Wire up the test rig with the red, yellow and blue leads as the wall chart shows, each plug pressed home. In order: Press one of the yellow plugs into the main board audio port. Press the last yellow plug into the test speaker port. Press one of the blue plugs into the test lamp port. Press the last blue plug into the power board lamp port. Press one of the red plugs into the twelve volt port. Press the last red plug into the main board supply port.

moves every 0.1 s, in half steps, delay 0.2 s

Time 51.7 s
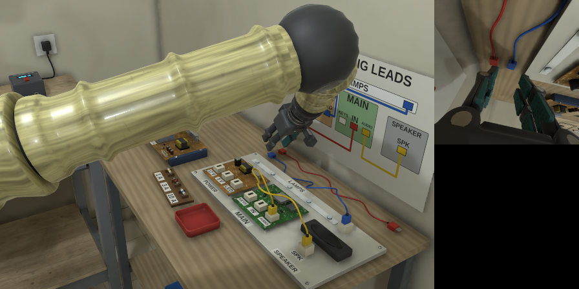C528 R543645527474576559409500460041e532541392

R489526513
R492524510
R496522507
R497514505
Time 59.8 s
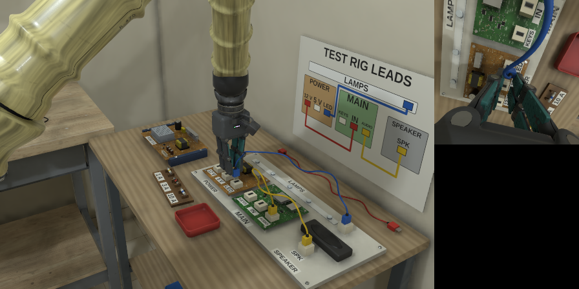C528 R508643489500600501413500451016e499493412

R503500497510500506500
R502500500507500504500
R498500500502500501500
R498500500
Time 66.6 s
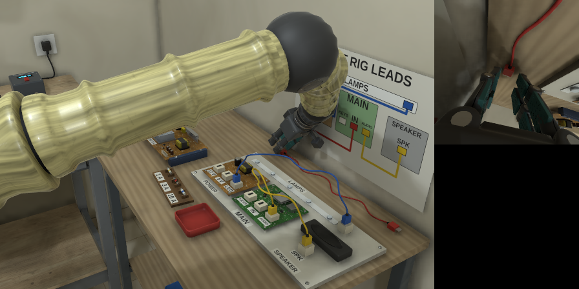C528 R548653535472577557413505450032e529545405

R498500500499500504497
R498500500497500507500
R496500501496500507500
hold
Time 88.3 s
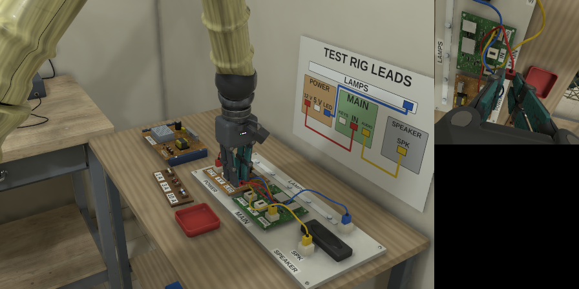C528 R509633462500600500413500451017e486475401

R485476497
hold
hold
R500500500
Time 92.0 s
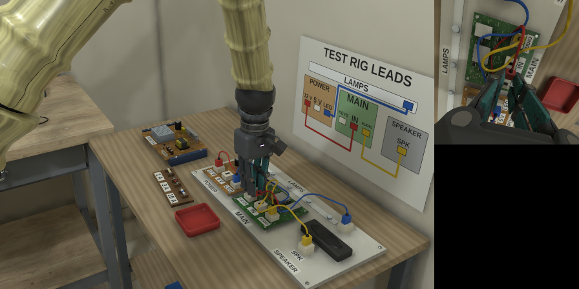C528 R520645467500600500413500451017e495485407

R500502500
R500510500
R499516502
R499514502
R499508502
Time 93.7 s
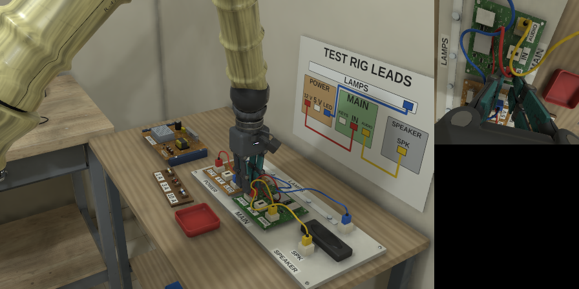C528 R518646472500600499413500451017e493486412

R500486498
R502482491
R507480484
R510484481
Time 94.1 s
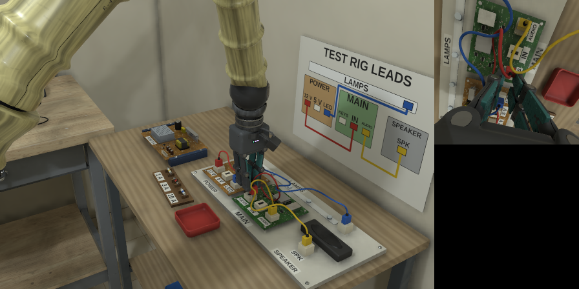C528 R518644472500600500413500451017e493485411

R510494481
R510502481498500500500e514504480
R510508479e515506484
R509508484e508504492
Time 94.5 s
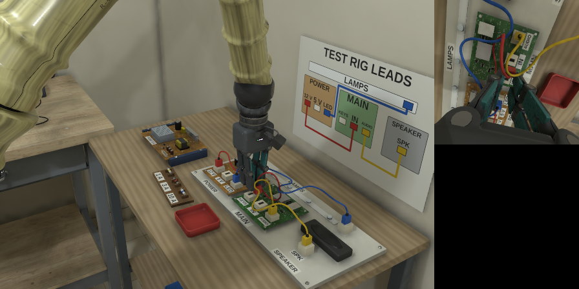C528 R520641468500600500413500451017e493483406

Re502502500
hold
hold
hold
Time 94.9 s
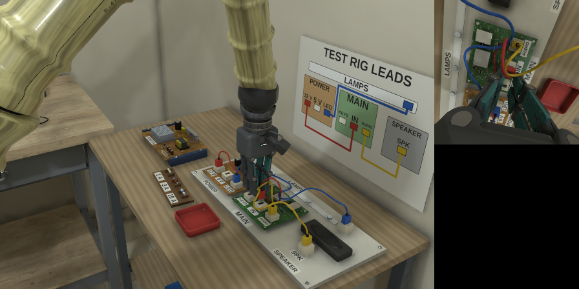C528 R521643465500600500413500451017e496484404

hold
R500500498507500504500
R501500498514500507500
R503500493516500509500
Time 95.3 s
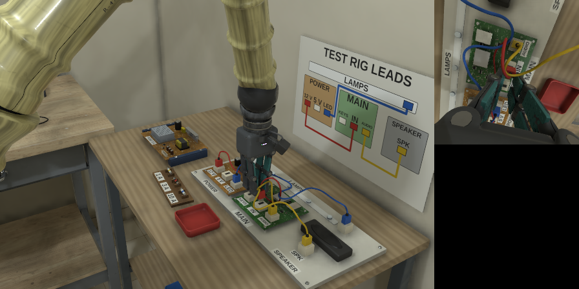C528 R521643465500600500413500451017e496484404

R501498496514498509500
hold
R498500500502500501500
R499500502
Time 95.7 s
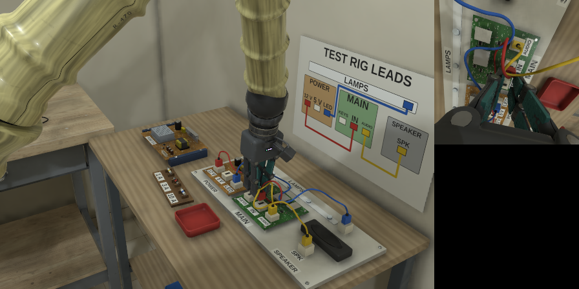C528 R522643464493599511413500451017e504487391

R500502500
R500506500
R500510500
R498512500
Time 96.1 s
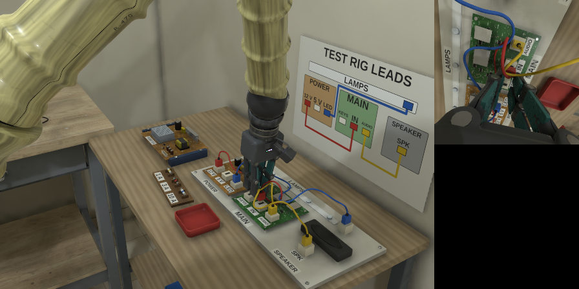C528 R522643465493599511413500451017e505488390

R498514500
R498518499
R498522500
R498526500
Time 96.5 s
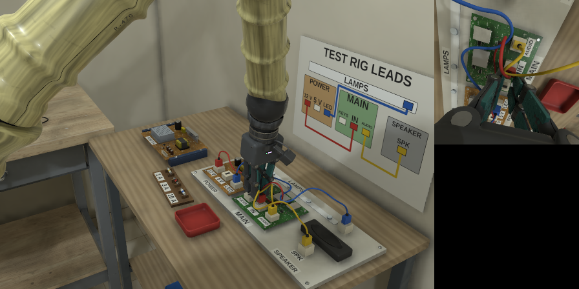C528 R522645465494599511413500451016e505489392

R498522500
hold
hold
R498516499
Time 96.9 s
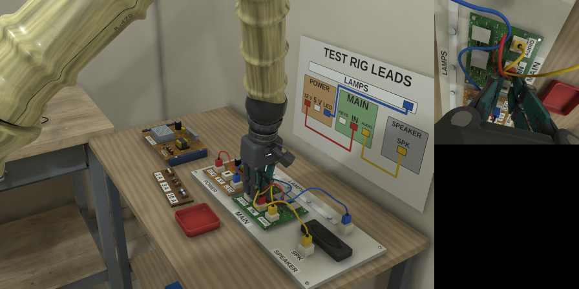C528 R522646465494599511413500451016e505490394

R498510499
R498504500
R498500500
R498498500
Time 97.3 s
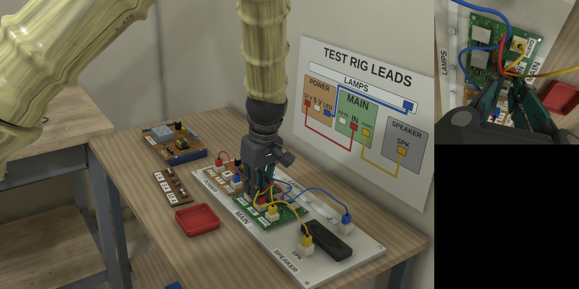C528 R522646465494599511413500451016e505489393

hold
hold
R498500500500500500515
hold
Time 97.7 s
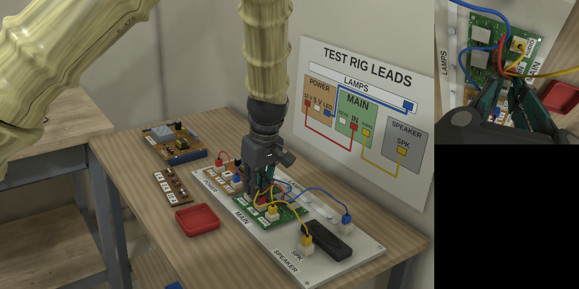C528 R522646465493599511413500451016e505490392

hold
hold
hold
R498500500
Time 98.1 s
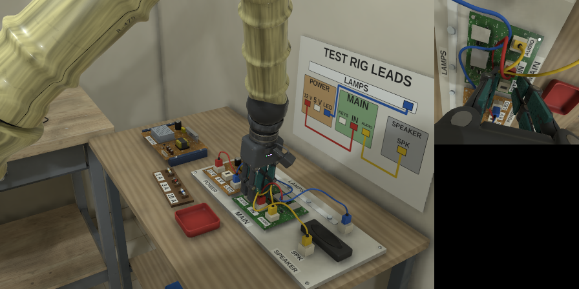C528 R522646465493599511413500451032e505490392

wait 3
R500482498
R500462498
R498436500
R496416501
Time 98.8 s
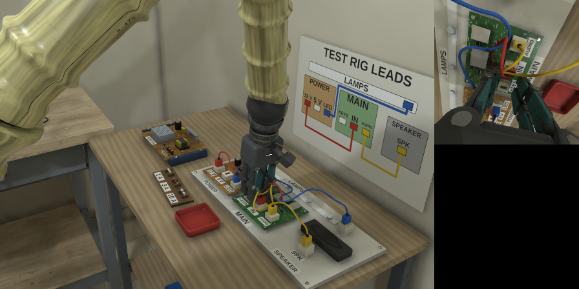C528 R522645465493599511413500451032e505489391

R496404499501500498500
R495400497503502493509
R487404489509502484500
R479414482514502472519
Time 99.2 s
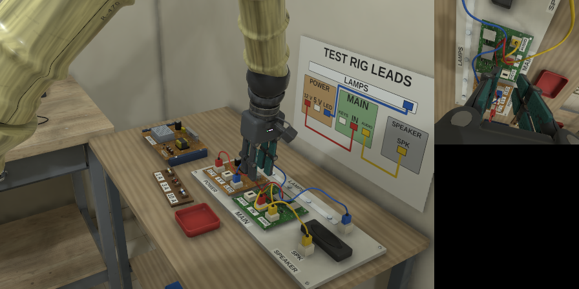C528 R522628464494599512413501451032e499480382

R477438481515502468500e390422497
R477462483516502470500e392436523
R482476486514502472507
R486478485513502474500
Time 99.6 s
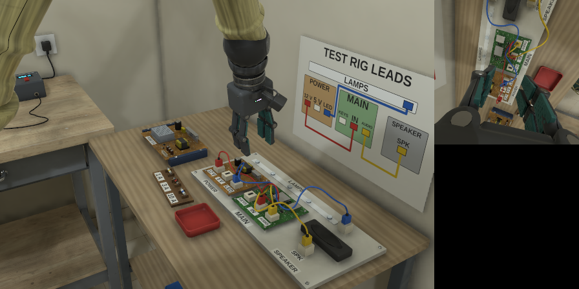C528 R518610461512597521414521453051e479463376

R482478486513502476500
R482480486512502479500
R488486491509502484500e396490582
R493492496506500488500e422498563
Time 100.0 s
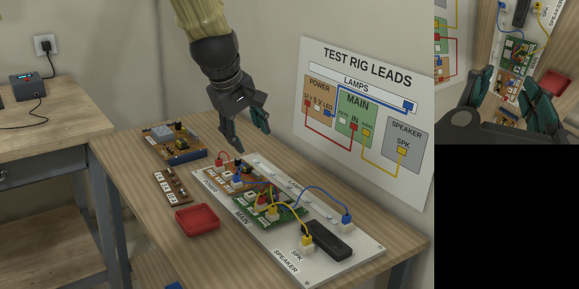C528 R515605458531590532420542458058e452452390

R496496499503500493503e459502534
Re488500511
hold
hold
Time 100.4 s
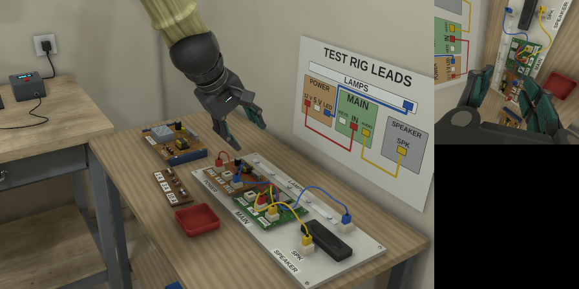C528 R512603456539585535424552461060e435451403

R500500500
hold
hold
hold
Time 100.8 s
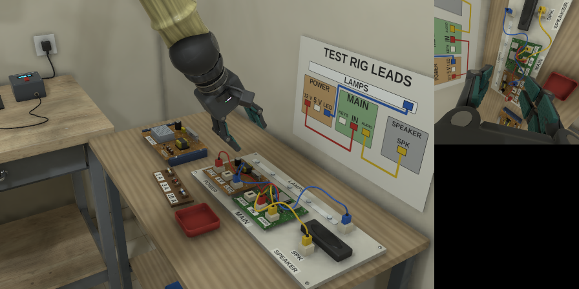C528 R513603456539585535424552461061e435451403

hold
hold
hold
hold
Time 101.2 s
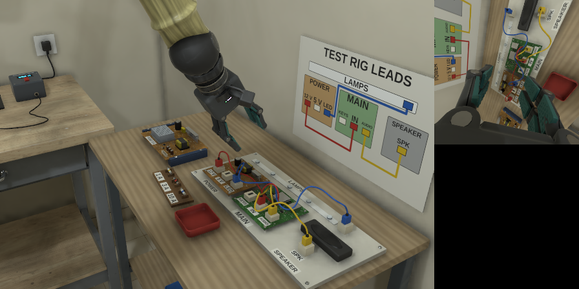C528 R513603456539585535424552461061e435451403

hold
hold
hold
hold
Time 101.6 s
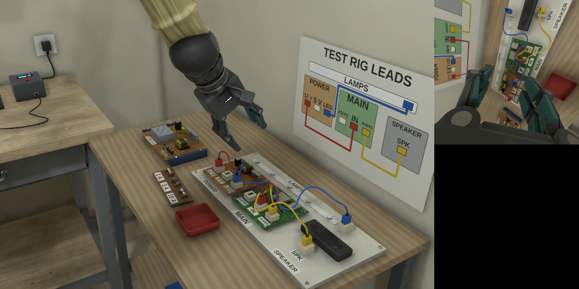C528 R513603456539585535424552461061e435451403

hold
hold
hold
hold
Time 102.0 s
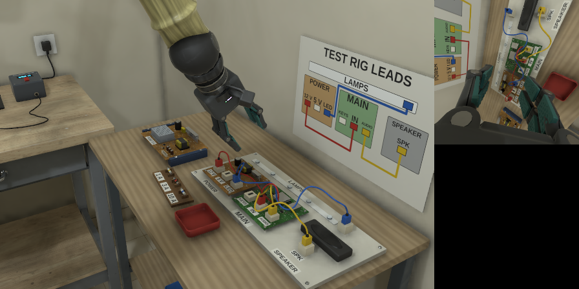C528 R513603456540585535424552461061e435451403

done
